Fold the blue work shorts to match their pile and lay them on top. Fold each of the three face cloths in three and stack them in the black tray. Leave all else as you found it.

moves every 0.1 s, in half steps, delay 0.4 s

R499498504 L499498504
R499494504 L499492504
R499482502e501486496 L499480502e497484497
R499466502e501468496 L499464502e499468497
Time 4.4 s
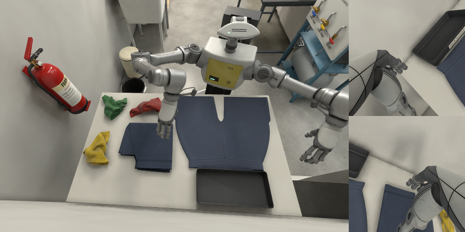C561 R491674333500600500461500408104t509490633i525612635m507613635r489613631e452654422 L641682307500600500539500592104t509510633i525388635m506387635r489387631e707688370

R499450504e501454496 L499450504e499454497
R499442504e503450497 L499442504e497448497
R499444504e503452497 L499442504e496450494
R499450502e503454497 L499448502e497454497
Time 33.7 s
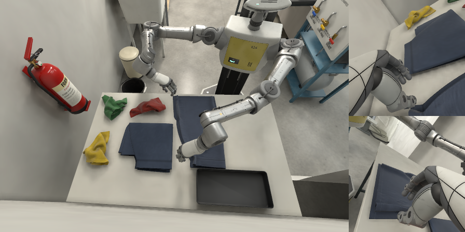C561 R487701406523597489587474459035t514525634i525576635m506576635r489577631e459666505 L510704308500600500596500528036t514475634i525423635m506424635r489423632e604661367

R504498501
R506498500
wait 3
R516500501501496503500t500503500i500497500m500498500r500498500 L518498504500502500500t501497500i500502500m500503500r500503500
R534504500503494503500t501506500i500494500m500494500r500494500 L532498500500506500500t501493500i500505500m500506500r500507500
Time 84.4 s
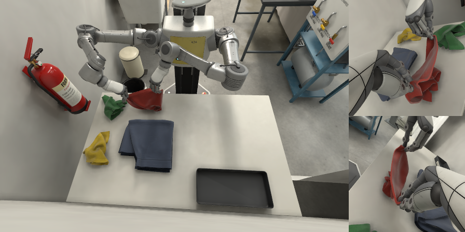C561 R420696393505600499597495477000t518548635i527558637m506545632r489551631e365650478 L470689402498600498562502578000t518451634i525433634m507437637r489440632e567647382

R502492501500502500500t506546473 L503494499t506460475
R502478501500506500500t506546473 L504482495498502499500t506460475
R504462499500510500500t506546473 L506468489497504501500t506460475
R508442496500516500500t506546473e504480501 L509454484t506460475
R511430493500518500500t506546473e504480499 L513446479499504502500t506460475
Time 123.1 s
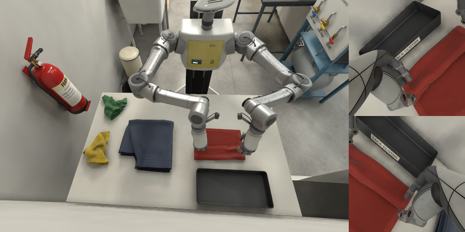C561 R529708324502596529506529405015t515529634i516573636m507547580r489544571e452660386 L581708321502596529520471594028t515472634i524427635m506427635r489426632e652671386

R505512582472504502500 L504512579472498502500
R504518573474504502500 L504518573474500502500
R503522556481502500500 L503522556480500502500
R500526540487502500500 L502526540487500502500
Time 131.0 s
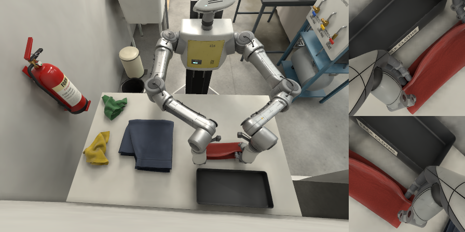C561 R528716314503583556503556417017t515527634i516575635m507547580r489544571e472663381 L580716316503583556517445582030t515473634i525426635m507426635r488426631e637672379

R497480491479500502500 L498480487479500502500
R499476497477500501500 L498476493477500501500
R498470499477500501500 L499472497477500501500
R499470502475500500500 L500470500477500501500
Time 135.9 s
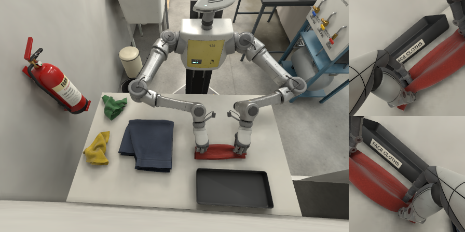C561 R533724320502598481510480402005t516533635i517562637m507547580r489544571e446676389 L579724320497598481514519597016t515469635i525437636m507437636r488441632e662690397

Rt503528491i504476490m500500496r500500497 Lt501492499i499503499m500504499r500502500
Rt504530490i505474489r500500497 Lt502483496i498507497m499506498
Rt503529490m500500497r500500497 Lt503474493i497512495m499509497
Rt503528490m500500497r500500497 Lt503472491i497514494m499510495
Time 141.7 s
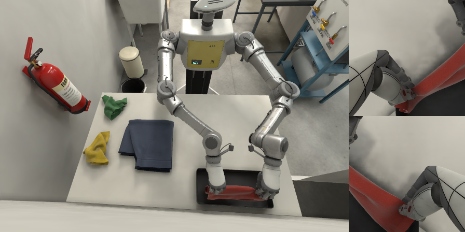C561 R542704265501593463504463407000t516537635i518558636m507548568r489547560e485669380 L587704263493593464519537591003t516465636i523447635m508445637r488448632e640679381

Rt503527490 Lt503471489
Rt503527490 Lt503471489
Rt503527490 Lt503471489
Rt503527490 Lt503471489
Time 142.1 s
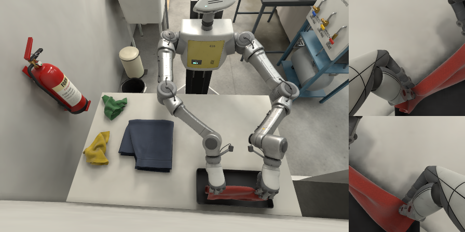C561 R542704265501593463504463407000t516537635i518558636m507548568r489547560e485669380 L587704263493593464519537591003t516465636i523447635m508445637r488448632e640680381

Rt503527490 Lt503471489
Rt503527490 Lt503471489
Rt503527490 Lt503471489
Rt503527490 Lt503471489
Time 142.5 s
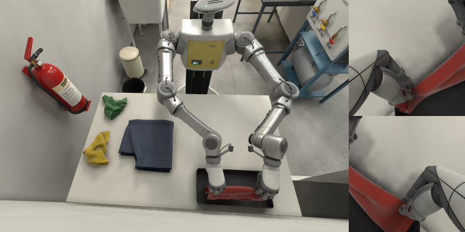C561 R542704265501593463504463407000t516537635i518558636m507548568r489547560e485669380 L587704263493593464518537591003t516465636i523447635m508445637r488448632e640680381

Rt503527490 Lt503471489
Rt503527490 Lt503471489
Rt503527490 Lt503471489
Rt503527490 Lt503471489
Rt503527490 Lt503471489
Rt503527490 Lt503471489
R498500506t503527490 L497500503t503471489
R498506506t503527490 L499506504t503471489
R496514505t503527490 L499514504t503471489
R498518506t503527490 L498518506t503471489
R498522508t503527490 L498520508t503471489
R499522510t503527490e501510503 L499520510t503471489
R498522514t503527490 L500522515502500501500t503471489
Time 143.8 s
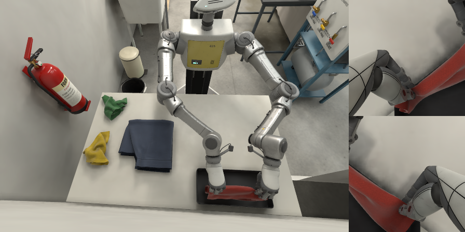C561 R542705266501593463504463407000t516537635i518558636m507548568r489547560e485670380 L587705263493593464518537591003t516465636i523447635m508444637r488448632e640681381

R498520518504500499500t503527490 L501522517504500499500t503471489
R498522520506500500500t503527490 L500520519504500499500t503471489
R500520521508500501500t503527490 L498518520507500498500t503471489
R500520521508500501500t503527490 L498520520507500498500t503471489
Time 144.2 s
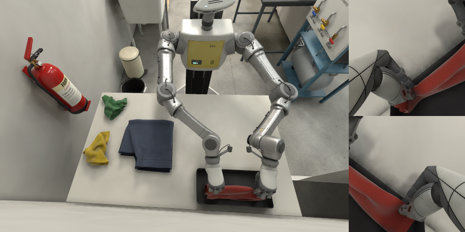C561 R542710267501593463504463407000t516537635i518558636m507548568r489547560e483672380 L587710264493593464518537591003t516465636i523447635m508444637r488448632e641684382

R498520518508502501500t503527490 L498520518509500499500t503471489
R497520516509500499500t503527490 L499522516509500499500t503471489
R500520515511500499500t503527490 L500520515509500497500t503471489e495492496
R498516514508500501500t503527490 L498516512509500497500t503471489e491492495
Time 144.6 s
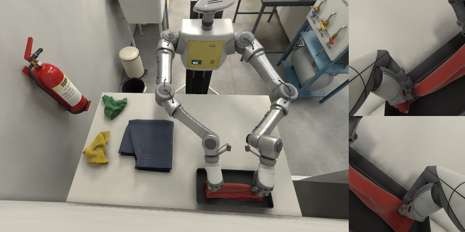C561 R542715270501594467505467406000t516537635i518558636m507548568r489547560e482674380 L588715268493594468519533592003t516465636i523447635m508444637r488448632e643685383

R498512512508500501500t503527490 L499510510509500499500t503471489
R498506508t503527490 L498506508t503471489
R499502504t503527490 Lt503471489
Rt503527490 Lt503471489
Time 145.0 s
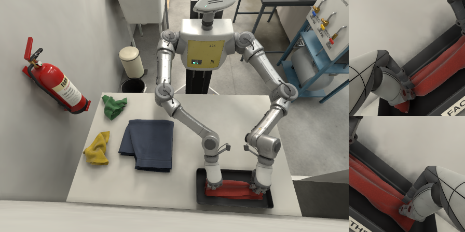C561 R542719273501596473504473404000t516537635i518557636m507548568r489547560e482674380 L588720271495596473519527594003t516465636i523447635m508445637r488448632e643684383

Rt503527490 Lt503471489
Rt503527490 Lt503471489
Rt503523492i504478491m500500501r500499501 Lt503475491i499510496m498508496r500498500
Rt500509496i501495497m500499506r500498505 Lt501489496i502496500m499496498r500491500
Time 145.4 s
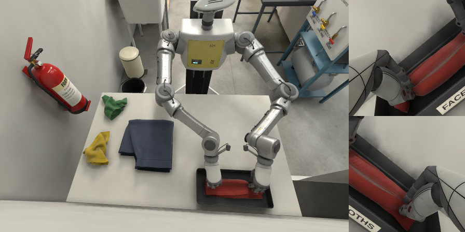C561 R542721274501597476504476403000t516537635i518557636m507548568r489547560e482675380 L588721271495597476519524595003t516465636i523448635m508445637r488448632e643684383

Rt499495499i499514500m500498509r500497510 Lt499504498i502482501m499486500r500477502
Rt498491499i498518500m500500507 Lt499509499i501479500m499484499r500483500
Rt498489500i498516499m500501504r500499506 L499498502t498512500i500481499m499485498r500491499
Rt499493500i499507499m500500502 Lt499507500i500492499m499493499r500496498
Rt500498500i500501499m500500502 Lt500502500i500499500m500498500
Ri500499500
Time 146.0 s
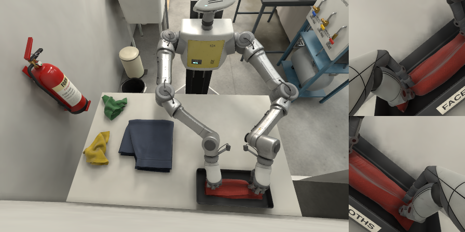C561 R542721274501597476504476403005t516534634i517565636m507547575r489544568e482675380 L588721271495597476519524595014t516465634i525436636m507435637r488432633e643684383

Rt500501500m499500502 Lt500499500
R497496501
Rm500500501 L497496501
Ri500499500
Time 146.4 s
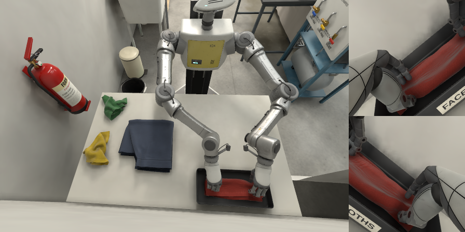C561 R542721274501597476504476403019t515526634i516575635m507547579r489544571e482675380 L588721271495597476519524595033t515474634i525425635m506425635r488425631e643684383

hold
hold
hold
R497498501 L499496502
R497494501 L499494502
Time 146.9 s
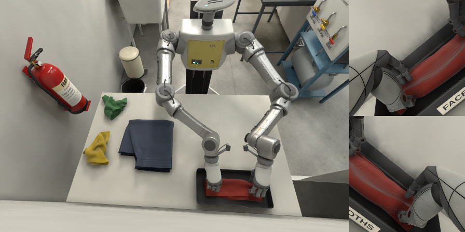C561 R542721274501597476504476403018t515527634i516575635m507547580r489544572e482674380 L588721271495597476519524595032t515473634i525425635m507425635r488425631e643684383

R499488502 L497488501
R499482504 L497482501
R498476506 L499474504
R496468505502500501500 L499466504
R499460504 L499460504503500499500
R498454506502500501500 L498456506
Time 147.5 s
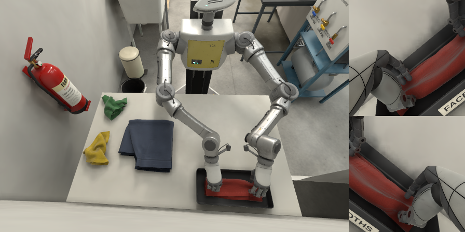C561 R542719274501597476504476403018t515527634i516575635m507547580r489544572e483674380 L588719271495597476519524595032t515473634i525425635m507425635r488425631e643683383

R498454508503500499500 L499454508503500499500
R491450514504500499500 L502450513504502499500
R488446524506498500500e487462500 L506446521507502498500e499482497
R485444533508496501500 L507442530507504498500e512458502
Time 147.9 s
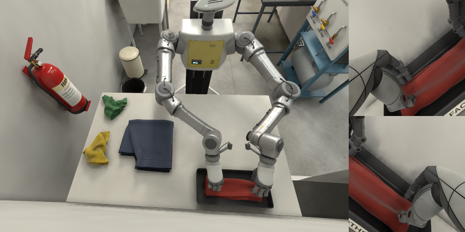C561 R542712274501597477505477403018t515527634i516575635m507547580r489544572e482670380 L588712271495597478519523595032t515473634i525425635m507425635r488425631e643679382

R481444538510496501500 L507444536509504499500
R482450536508496501500 L511448533509504499500
R486460529508498501500 L508462528509502499500
R490474518 L505474518505502497500
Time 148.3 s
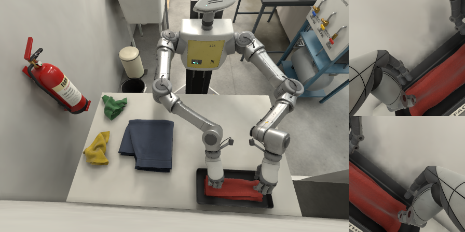C561 R541702278501598481506481402018t515527634i516575635m507547580r489544572e478662380 L589702275496598481521519596032t515473634i525425635m507425635r488425631e645674382

hold
R496498505
hold
hold
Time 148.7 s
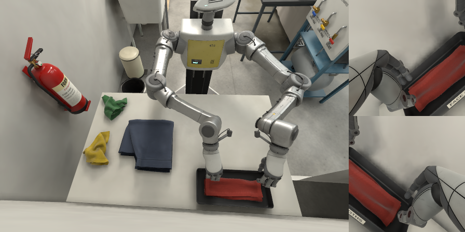C561 R538694283501599485507485401018t515527634i516575635m507547580r489544572e473657381 L591695280496599486523515596032t515473634i525425635m507425635r488425631e648667384

R489494509 L498494508500502500500
R474488517500498500500 L500490515500504500500
R451478528502498501500 L502486521500506500500
R433472539 L502482528502508501500
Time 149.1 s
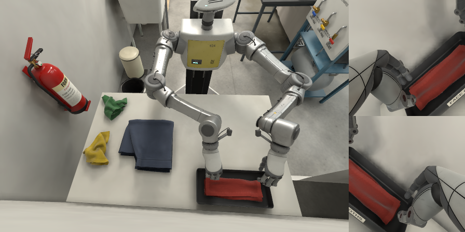C561 R538694284501599486507486401018t515527634i516575635m507547580r489544572e473656381 L591694281497599486523514596032t515473634i525425635m507425635r488425631e648666384

R422466546503498499500e416480526 L502480532502510501500
R415464550504498499500 L502478534503512499500
R411462554 L503478537503512499500
R411464555504498501500 L504478535501512498500
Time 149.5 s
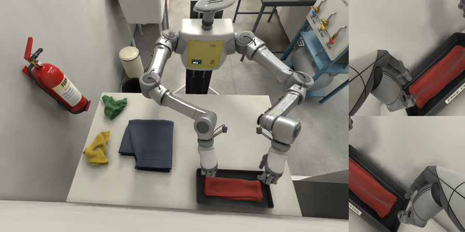C561 R530690289501599486508486401018t515527634i516575635m507547580r489544572e462655383 L591692284496599487527514595032t515473634i525425635m507425635r488425631e651666386

R410466557504496499500 L504482535502512501500
R408468557 L502482534502512501500
R408472557506498502500e424482553 L502480534502512501500
R410472557506498502500e430480555 L502480534503512499500
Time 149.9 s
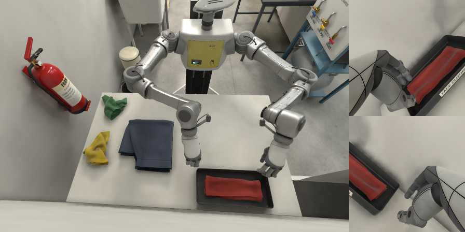C561 R512684299501599488509488401018t515527634i516575635m507547580r489544572e443651391 L592688291496599488535513593032t515473634i525425635m507425635r488425631e656664389

R412474558e433482558 L504482533503512499500
R412478558504498499500e433486565 L503486530500512500500
R412482558504496499500 L501488530500512500500
R412484560 L504488528502512501500
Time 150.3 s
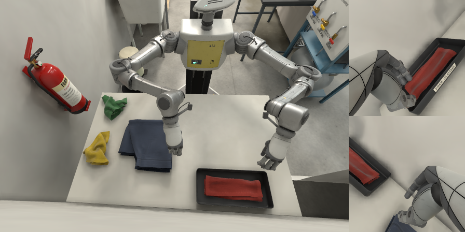C561 R494678310501600490511490401018t515527634i516575635m507547580r489544572e427647402 L593685298495599490543511590032t515473634i525425635m507425635r488425631e660662392

R413488560502496501500 L502488528502512501500
R413492560 L502490528502512501500
R413494560504498501500 L502492528500512500500
R413496560504498501500 L502494526500510500500e510490509
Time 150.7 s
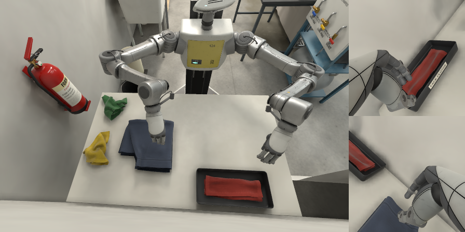C561 R477675322501600492513492401018t515527634i516575635m507547580r489544572e413645416 L593682303495599490550511586032t515473634i525425635m507425635r488425631e664660395

R413498560504496501500 L503496524500510500500e510492509
R411500562 L502494521500510500500
R410498564503498499500 L500494521502510501500
R412500564502496501500 L502496520503510499500
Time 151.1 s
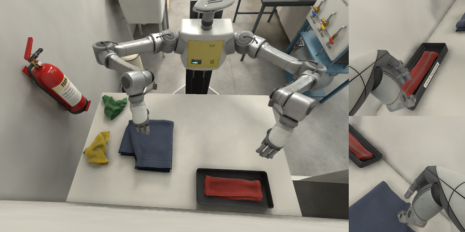C561 R459674334501600493515493401018t515527634i516575635m507547580r489544572e402643433 L593681309494599491557511581032t515473634i525425635m507425636r488425631e667659398

R412500564 L502496520500510500500
R412502564502496501500 L500496519500510500500
R412502564 L500494519500510500500
R412502564502496501500 L498494518500510500500
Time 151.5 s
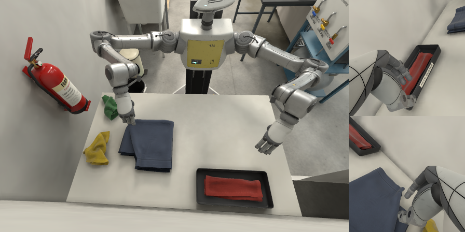C561 R443674345501600494517494402018t515527634i516575635m507547580r489544572e397641448 L593680312493599492562511578032t515473634i525425635m507425635r488425631e669658399

R414502567 L500496519500510500500
R415502567502496501500 L500496519500510500500
R417502568 L500496519500510500500
R417506568502496501500 L500496521500510500500
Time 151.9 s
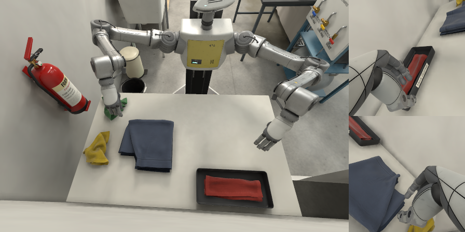C561 R423675359501600494520494402018t515527634i516575635m507547580r489544572e394637472 L593680316493599492568511573032t515473634i525425635m507425635r488425631e670658401

R419504569502496501500 L500498521500512500500
R423506570502494501500e509496549 L500498521500512500500
R425506570502494501500 L499498523502512501500
R427506569502494501500 L498498525502512501500
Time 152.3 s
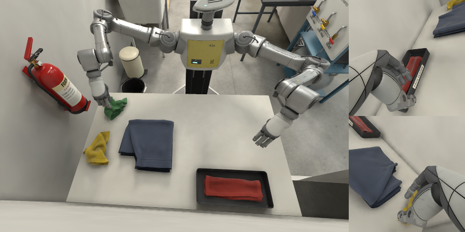C561 R405676373501600495522495403018t515527634i516575635m507547580r489544572e396633488 L593679320493599493573511567032t515473634i525425635m507425636r488425631e672658402

R429508570 L498498525500514500500
R433508571502494501500 L500498527500514500500
R435516572504494501500 L498500531500514500500
R439526573504492501500 L497504535499516502500
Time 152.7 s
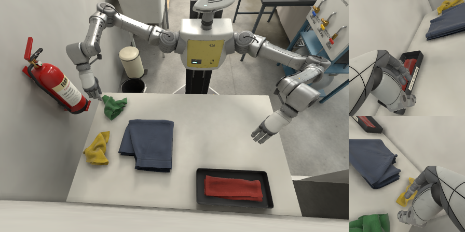C561 R389678387501600495526495404018t515527634i516575635m507547580r489544572e399632498 L592679324492599494579510561032t515473634i525425635m507425636r488425631e673658404

R445538573506492502500 L495506536499518502500
R451544568506490502500 L495508536502518501500
R460542559504492501500 L496508532502516501500
R470534547504494501500 L498506527500512500500
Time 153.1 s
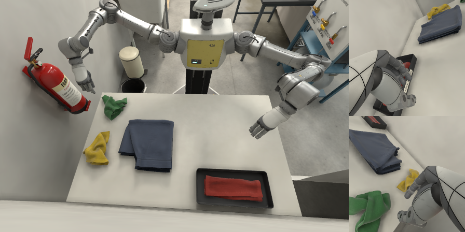C561 R376682401501600497531497405018t515527634i516575635m507547580r489544572e401631505 L592679330491599494585511552032t515473634i525425635m507425636r488425631e675658406

R484518531 L501504517500508500500
R493506515501498503500
L501500503
hold
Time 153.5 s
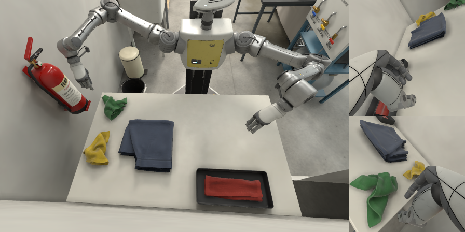C561 R367690413501600499536499407018t515527634i516575635m507547580r489544572e402632508 L590681336490599495590511543032t515473634i525425635m507425636r488425631e677659408

hold
hold
R504496501
R506496500 L506498502
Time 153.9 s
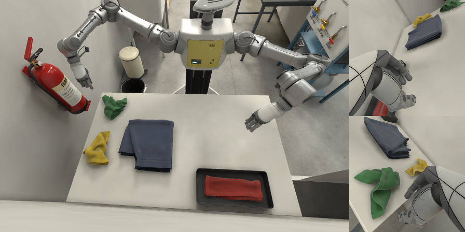C561 R366691415500600500537500407018t515527634i516575635m507547580r489544572e402632509 L590681337490599496591511541032t515473634i525425635m507425636r488425631e677659408

hold
hold
hold
R510498501500508500500t500502500i500498500
R521498500500514500500t500504499i500497499r500500499
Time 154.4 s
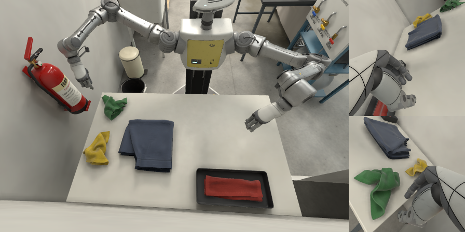C561 R366691415500600500537500407018t515527634i516575635m507547580r489544572e402632509 L591681337490599496590511541032t515473634i525425635m507425635r488425631e677659408

R532498498500522500500t501511498i502490498m500500498r500500497
R539500496498528499500t500501500i500499500m499500500r499500500
R545502496498532499500t500506499i501494499m500500499r500500499
R548506494498534499500t499495501i499504501m500500501r500500502
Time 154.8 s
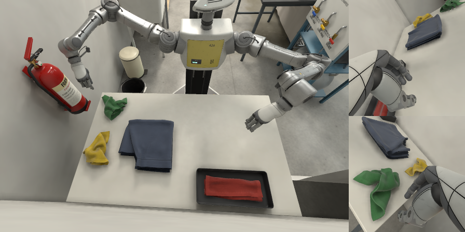C561 R367691415500600500533500406016t515528634i516574635m507547580r489544572e402632509 L590681337490599496590511541032t515473634i525425635m507425636r488425631e677659408

R548506494497534501500m500500501e526468517
R546508494497534501500r500500501e526464510
R545510496498532499500
R545512496498532499500
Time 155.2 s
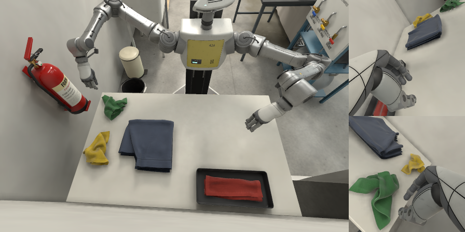C561 R376692413500600500511500401008t516534633i517568634m507547579r489544570e408626516 L591681337490599496591511541032t515473634i525425635m507425635r488425631e677659408

R544514495498530499500
R544514495498530499500
R543516497498528499500
R543520497498526499500
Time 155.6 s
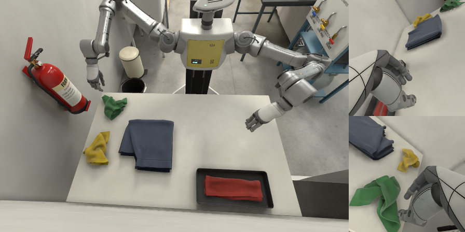C561 R385695412499600499488499401014t515529634i517572635m507547580r489544571e414617517 L591681337490599496591511541032t515473634i525425635m507425636r488425631e677659408

R541526496498526499500
R539532498498526499500
R535536496497526501500
R533538494497524501500e483500467
